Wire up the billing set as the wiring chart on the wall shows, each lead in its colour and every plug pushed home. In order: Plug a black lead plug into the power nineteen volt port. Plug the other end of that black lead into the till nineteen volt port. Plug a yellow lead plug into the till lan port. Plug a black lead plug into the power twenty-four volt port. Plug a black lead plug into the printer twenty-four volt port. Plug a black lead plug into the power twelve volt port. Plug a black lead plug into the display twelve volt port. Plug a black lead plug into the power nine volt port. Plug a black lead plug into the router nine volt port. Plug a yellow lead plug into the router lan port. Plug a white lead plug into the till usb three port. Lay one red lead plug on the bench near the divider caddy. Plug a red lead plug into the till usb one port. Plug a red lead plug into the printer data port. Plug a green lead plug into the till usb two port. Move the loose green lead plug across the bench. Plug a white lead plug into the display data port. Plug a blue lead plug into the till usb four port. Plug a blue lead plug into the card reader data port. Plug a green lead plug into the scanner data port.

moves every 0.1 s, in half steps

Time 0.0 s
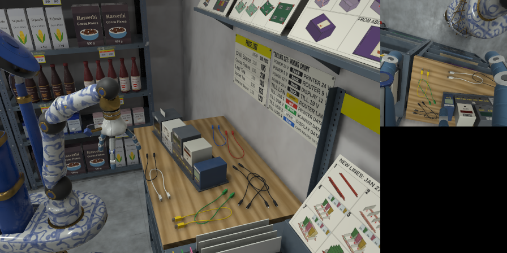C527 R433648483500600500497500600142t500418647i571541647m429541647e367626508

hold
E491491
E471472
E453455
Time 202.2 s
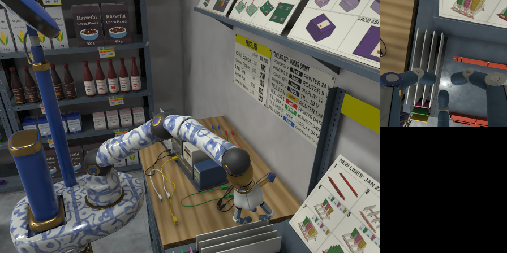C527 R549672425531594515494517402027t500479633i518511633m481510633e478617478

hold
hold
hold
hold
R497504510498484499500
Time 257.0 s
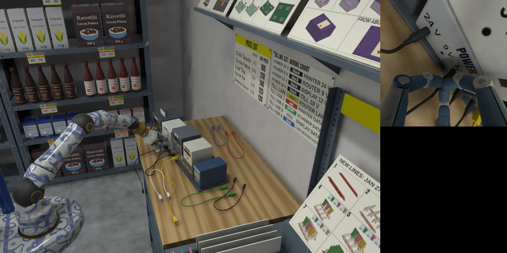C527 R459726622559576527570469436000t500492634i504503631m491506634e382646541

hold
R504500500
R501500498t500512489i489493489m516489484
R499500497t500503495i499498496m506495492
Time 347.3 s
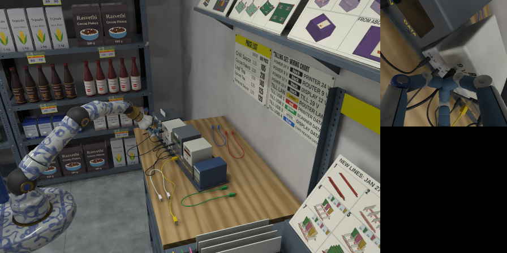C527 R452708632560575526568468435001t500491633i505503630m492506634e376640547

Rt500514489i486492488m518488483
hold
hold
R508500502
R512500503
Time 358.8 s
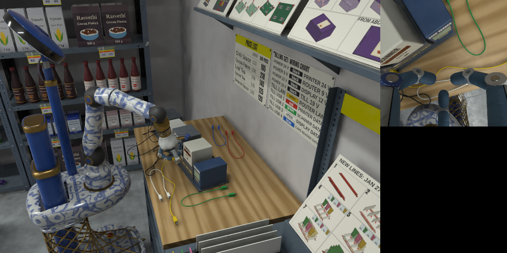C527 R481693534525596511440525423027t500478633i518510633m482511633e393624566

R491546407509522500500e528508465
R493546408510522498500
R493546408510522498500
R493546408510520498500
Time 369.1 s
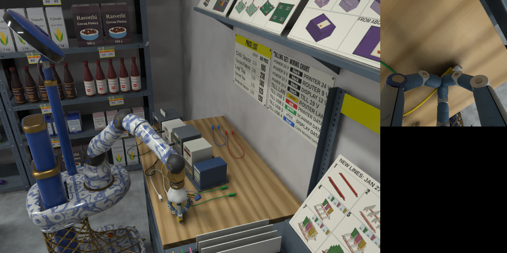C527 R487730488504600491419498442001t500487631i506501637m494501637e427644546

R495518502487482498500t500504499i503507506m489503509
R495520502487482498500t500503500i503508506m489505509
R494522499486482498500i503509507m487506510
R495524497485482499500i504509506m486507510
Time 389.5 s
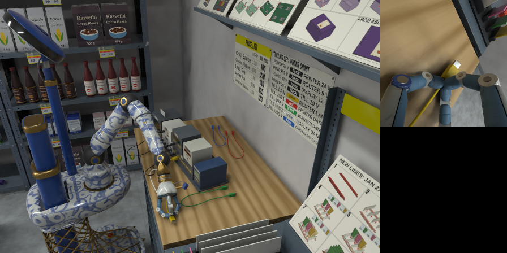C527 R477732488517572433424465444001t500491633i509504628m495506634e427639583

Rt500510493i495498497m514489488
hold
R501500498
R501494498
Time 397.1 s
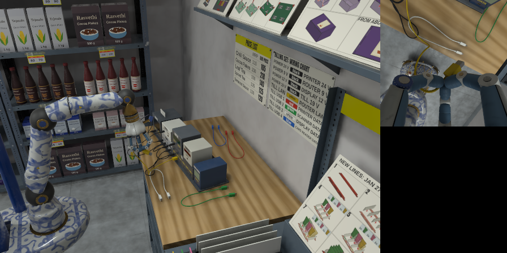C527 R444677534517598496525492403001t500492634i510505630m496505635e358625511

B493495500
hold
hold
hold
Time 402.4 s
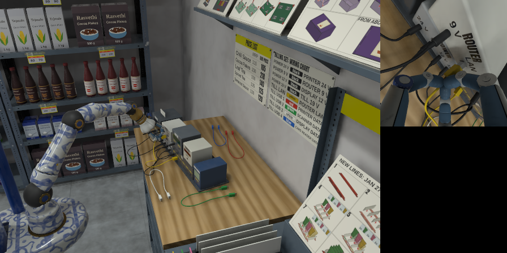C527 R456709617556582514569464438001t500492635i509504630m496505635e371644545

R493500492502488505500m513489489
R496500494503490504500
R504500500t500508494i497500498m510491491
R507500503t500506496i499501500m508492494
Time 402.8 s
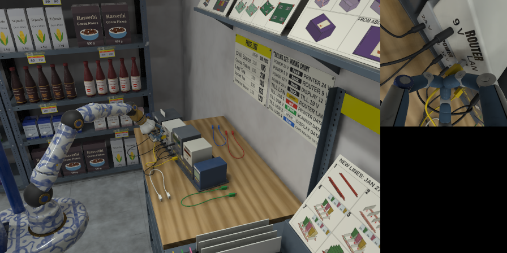C527 R456709616553582519574466441000t500493635i509503630m496506635e372642542

R507500503
R509498504t500507495i498501499m509491493
R513500506t500508494i497500498m510491491
Rt500509494i496500498m511490491
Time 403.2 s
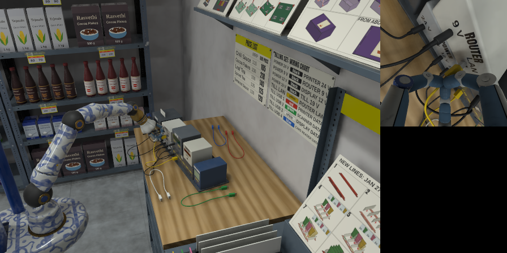C527 R456709617553583519574466442000t500492635i509503630m496505636e373643542

R512498503t500510493i496500498m512490490
Rt500511492i495499497m513490489
Rm513489488
hold
R513498504
R515498505
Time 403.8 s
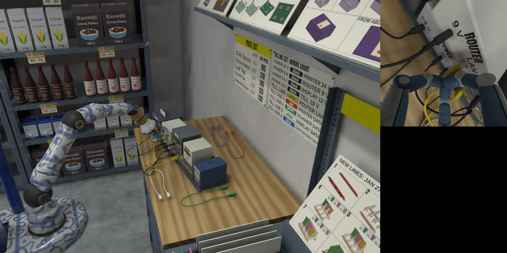C527 R456709617553583519574466442000t500491635i509502630m496505636e373643543

hold
R515498505
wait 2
R500496500499500502500
R488492497500500504500
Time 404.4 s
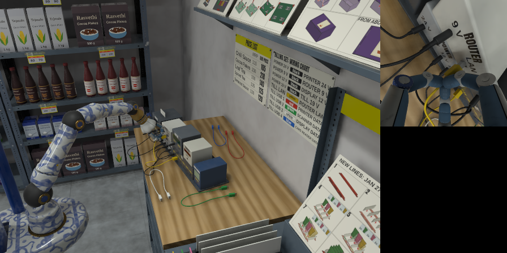C527 R456709617552583518574467442000t500492635i509502630m496505636e373643542

R492496498500500504500
R502498501t500510493i495500497m512490490
R507500503t500508494i498502499m509492492
R507500503t500507495i499502500m508492493
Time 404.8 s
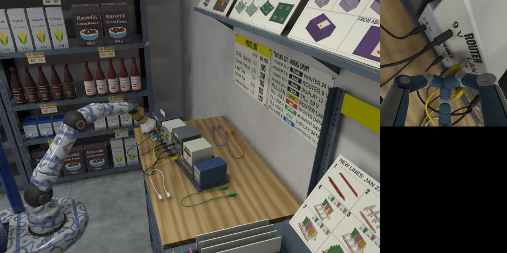C527 R455709617551584518575468442000t500492635i509503630m496505636e373643542

R509498504m509492493
R512498503t500508494i497500499m510491492
R512498503t500509494i497500498m511491491
Rt500510493i496500498m512491490
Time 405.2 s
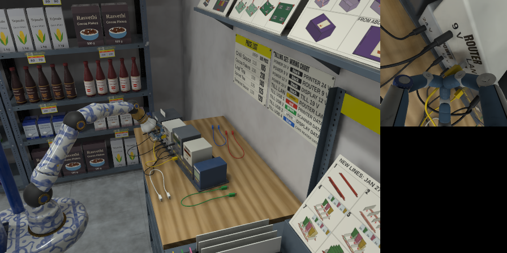C527 R456709617550584518575468442000t500492635i509503630m496505636e374644543

Ri495499497m513490489
Rt500511492i494499496m514490488
hold
hold
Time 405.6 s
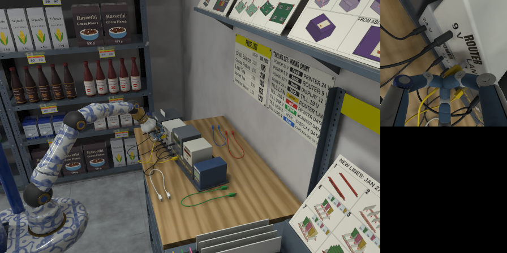C527 R456709617550585518575468442000t500492635i509503630m496505636e374644543

hold
hold
hold
hold
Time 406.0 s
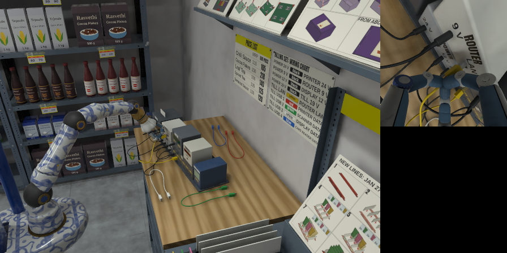C527 R456709617550585518575468442000t500492635i509503630m496505636e374644543

R513498504
R515498505
hold
R516498503
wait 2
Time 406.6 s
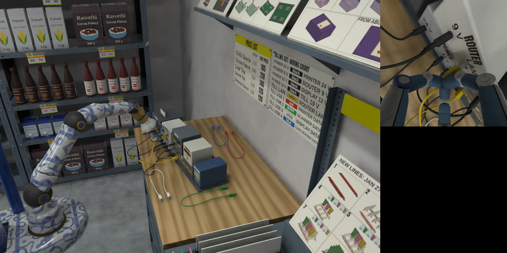C527 R456709617550585518575468442000t500491635i509502630m496505636e374644543

R509498500511500505500
R504500495520500510500
R497500492523500511500
R492502494522500510500
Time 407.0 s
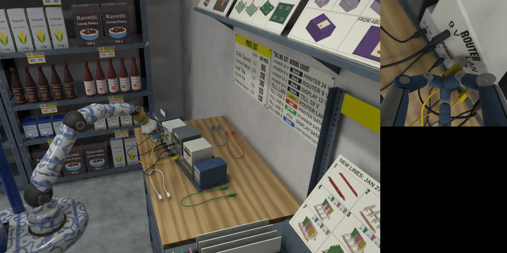C527 R455709617545585528576479439000t500492635i509503630m496506636e375641538

R495500496514498507500
R504500500t500508494i497501499m510490491
R510500503t500507495i499502500m508492493
R509500504
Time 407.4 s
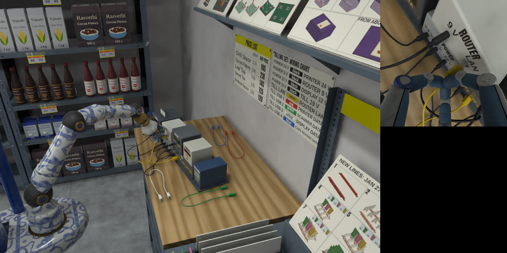C527 R455709617543584534577485438000t500492635i509503630m496506636e376641535

R509498504m509492493
R511498505i497500499m510491492
R512498503t500509494i497500499m511491491
Rt500510493i496500498m512490490
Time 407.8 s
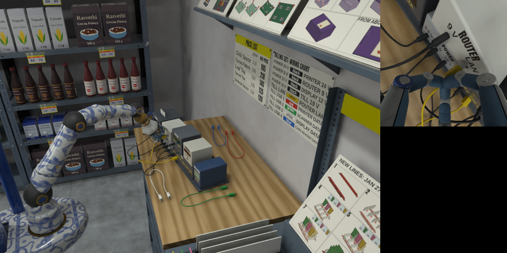C527 R456709617542584533578485439000t500492635i509503630m496505636e377641536

Ri495500497m513490489
Rt500511492i494499497m514489488
hold
R513500506
R514500507
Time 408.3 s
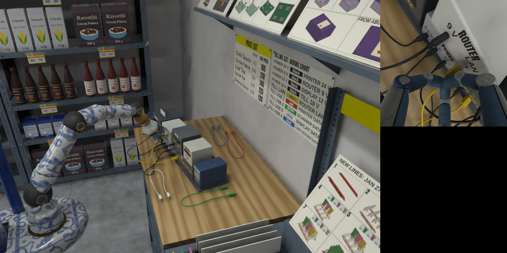C527 R456709617542584533578485439000t500492635i508502630m496505636e377642536

R515498505
hold
hold
hold
R517498506t500515489i491498494m518487483
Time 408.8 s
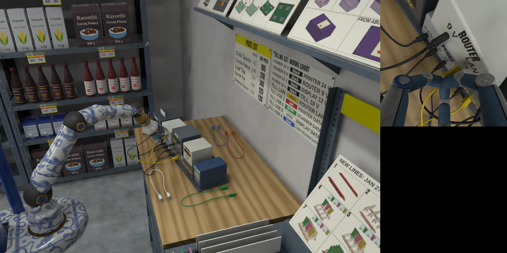C527 R456709617542584533578485439000t500491635i508502630m495505636e377642536

R521498508t500518486i488496490m522486478
R524496509i488496490
R526496510
hold
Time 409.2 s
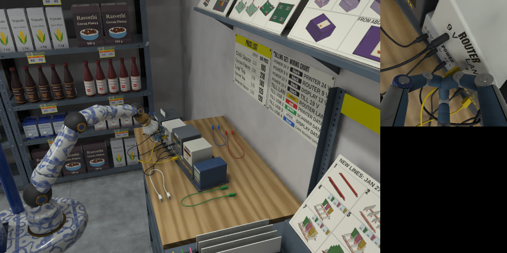C527 R456710618542585533578486439000t500491635i507501629m494504636e378643537

hold
R513494502i490497492m522487479
R504494497503502499500t500516488i492499494m520488482
R505498498513500504500t500515489i494499495m518489484
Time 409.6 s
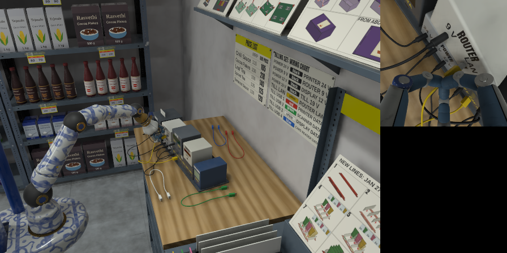C527 R456709617542584534577486438000t500491635i507501629m495504636e377641536

R508500502521498508500t500513491i494500496m516489486
R510498503504500502500i495500497m515490487
R509498504484502492500t500512492m515490488
R507498508473502487500i496501498m514490488
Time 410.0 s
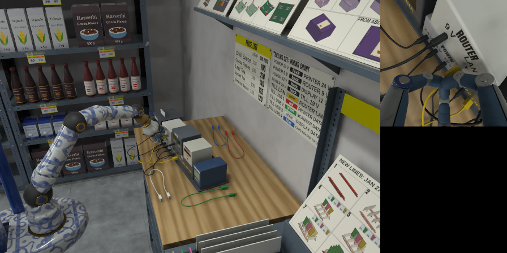C527 R456709617541584535578488438000t500491635i507501629m495504636e377641535

R511498505476502486500t500511492
R517498506495502496500i497501498
R523496507515500505500m514491489
R527496509515500505500
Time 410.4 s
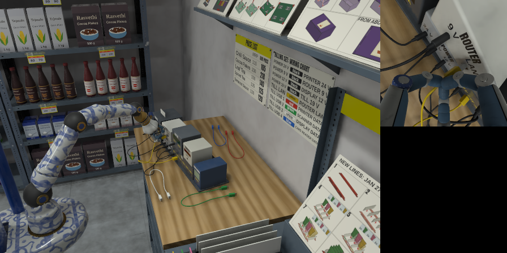C527 R456709617543585531577483439000t500490635i507501629m494504636e377643538

R529496509i498502499m514492489
R524498509503500499500
R520496505
hold
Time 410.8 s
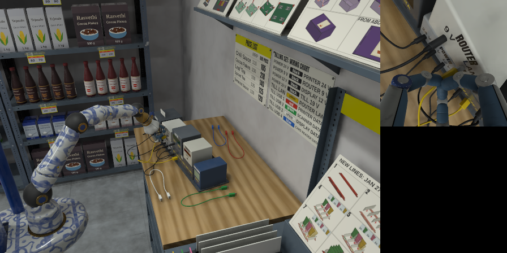C527 R457709618542585533578485439001t500489637i507501627m492502637e378643538

hold
R513494502509492500500i498501500m517493488
R504494495518484500500t500514491i497501500m517493487
R495494491520482501500
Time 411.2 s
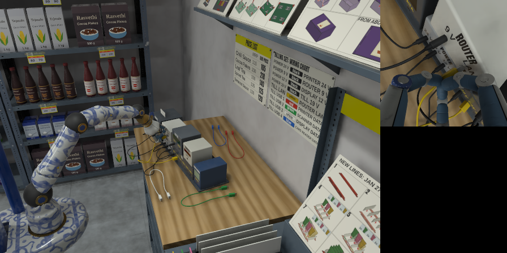C527 R457709618539583540581489443001t500489637i506502628m492502637e379641533

R491494491517482502500t500514490
R495496496511488501500
R504498502i496498498
R506500505502498501500t500510493i499500500m513491490
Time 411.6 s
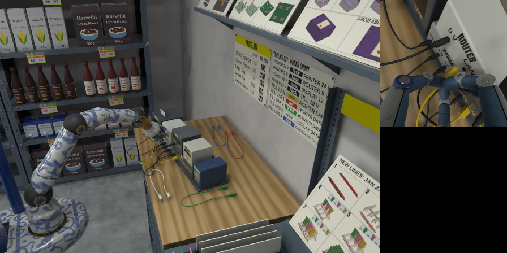C527 R457708617536579550586493449000t500491636i507504629m494505637e381640527

R507500503
R512498503t500511492i498499500m514490489
R513498506t500511491i497499499m515490487
Rt500512490i496498498m516490486
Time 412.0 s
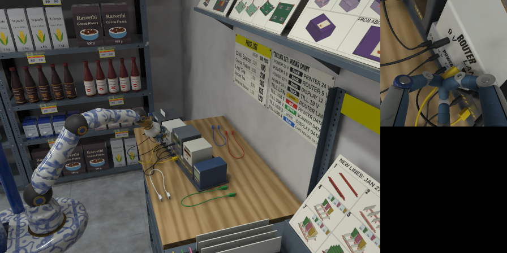C527 R457708617534579550586494450001t500491637i507503628m493504637e382641528

R511498505
hold
hold
R504500500506510501500
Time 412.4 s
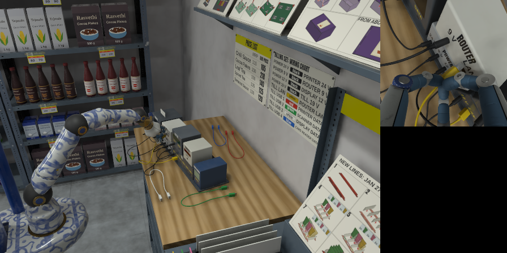C527 R457708617534579550586494450001t500490636i507503628m493504637e382641528

R497502496511518501500
R492502494513522502500
R490502493512520503500t500511492i497500499m514490488
R495500496508512502500i498500500m513490489
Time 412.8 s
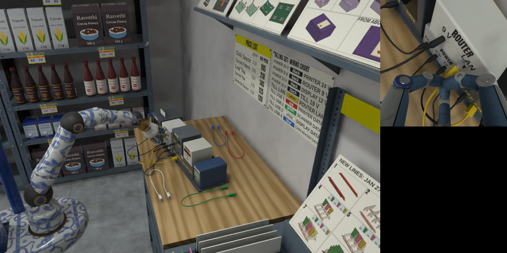C527 R456709616541575552578501438000t500491636i507503628m494505637e377637527

R504500500502504501500
R509500504
R509500504i497499499
R509500504
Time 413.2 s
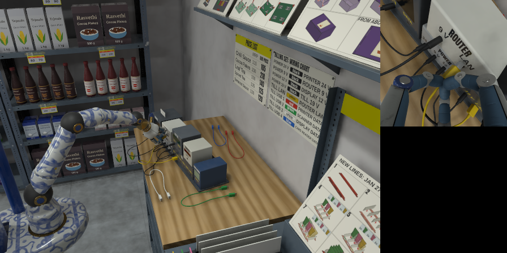C527 R457709617541575552577502437001t500491636i508503629m494505637e378638528

R511498505t500511492i496499499m515489488
Rt500512491i496499498m516489487
hold
hold
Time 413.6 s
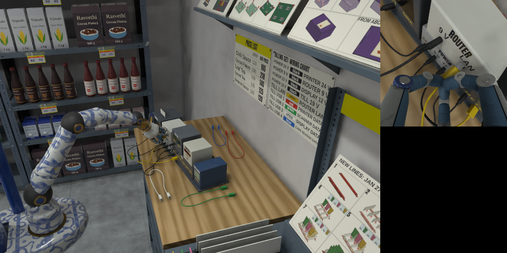C527 R457709617541575552577502437000t500491636i507503628m494505637e378638528

R512498503
R513498504
hold
R514496502
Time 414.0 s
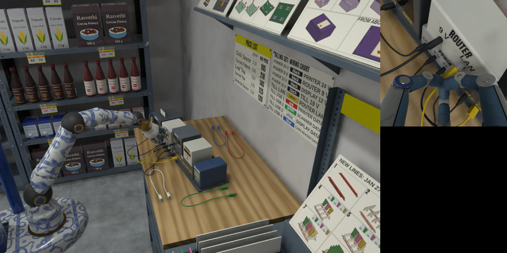C527 R457709617540576552577502437000t500491636i507503628m494505637e379639528

hold
hold
R513496504
R510496503
R504494500
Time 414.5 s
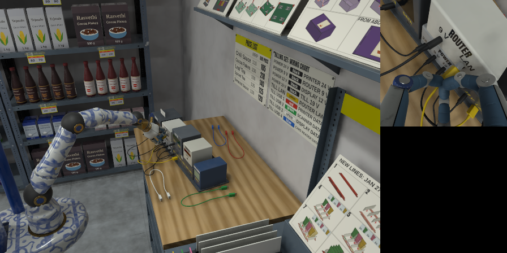C527 R457709617541575552577502437000t500491636i507503628m494505637e378639528

R497494496
R492496494
R486498493
R484496492t500509493i498500500m512490489
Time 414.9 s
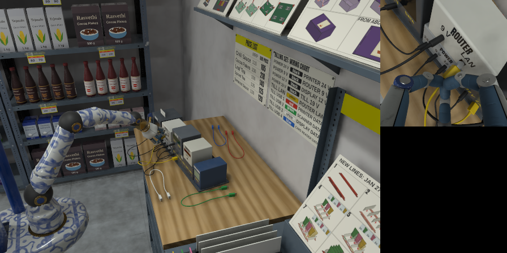C527 R455708616541575552577501436000t500492636i508503629m495506637e376637527

R487496494
R494500495
hold
hold
hold
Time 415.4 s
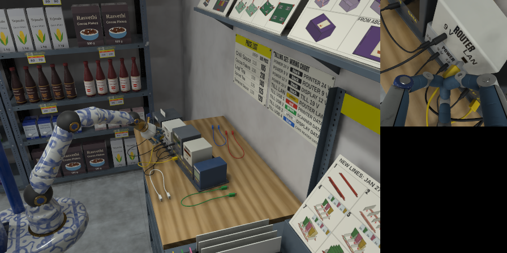C527 R454708615541575552577501436001t500492636i508504629m495506637e375636526

R495496497496500498500
R487490494491500496500
R483486490487500496500e482492500
R480484486483500494500
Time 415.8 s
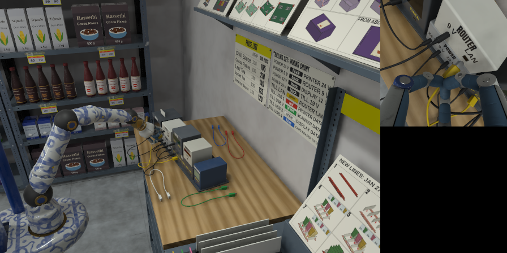C527 R451707614543577547577496437001t500492636i508504629m495506637e372634526

R477478482478500494500
R469474476475500492500t500510493i497499499m513489489
R469468458473500491500t500511492i496499498m514489487
R471460440473500491500t500511491i495498497m515488486
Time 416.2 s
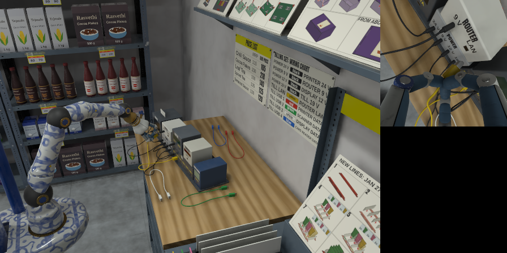C527 R445701607547581534577480439001t500492636i508503629m495506637e364631525

R485458422480502495500
R497464410487504498500
R507472401494508499500
R513482400497512501500
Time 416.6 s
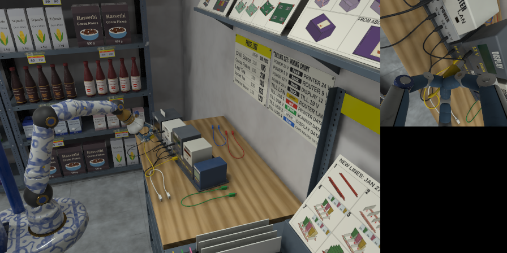C527 R444693588551583524574472439000t500492636i508503629m495506637e356626516

R519498400498518504500
R524512403498526504500
R528522405498530504500
R528526405498532504500
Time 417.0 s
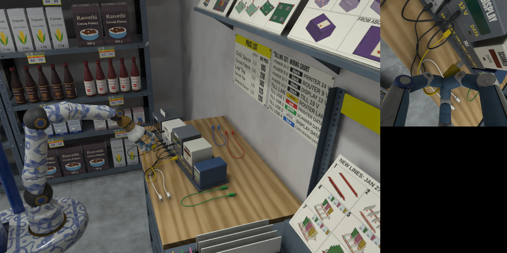C527 R449695566553584515563473427000t500492636i508503629m495506637e352624510

R529530407498534504500
R530530410499534502500
R532534411499534502500
R534536412498536504500
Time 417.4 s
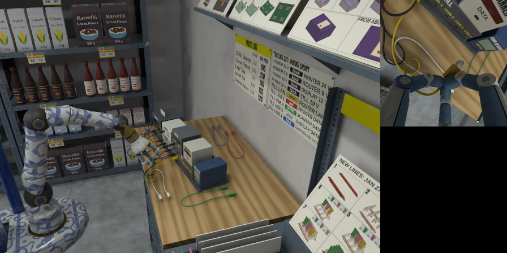C527 R455701548553585503546474415000t500492636i508503629m495507637e354624509

R535538415496536503500
R535538417497536501500
R535540417500536500500
R537540418499536502500
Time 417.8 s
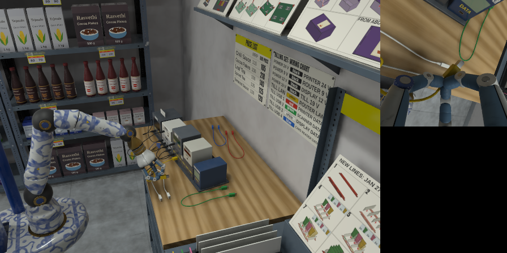C527 R463711526550586487519475405000t500492635i508503629m496507637e361626511

R536540420499534502500
R536538424500532500500
R533538432500528500500
R529538441500524500500
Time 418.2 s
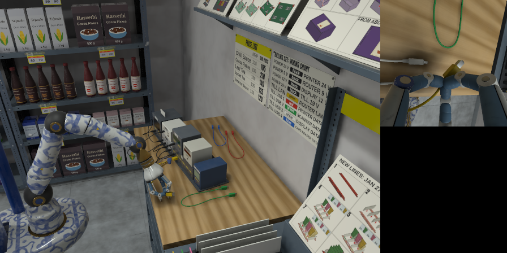C527 R471720509544587476496475403000t500492635i508503629m496507637e371630513

R525536452500516500500
R524536460500508500500t500510493i496499499m513489488
R521534470t500509493i497500499m512489489
R518530477m511489489
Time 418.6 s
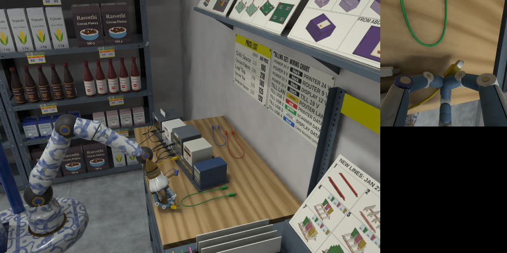C527 R476728500541587472488475404000t500492635i508503629m496507637e379635513

R515522483i497500499
R511516487
R505508494
hold
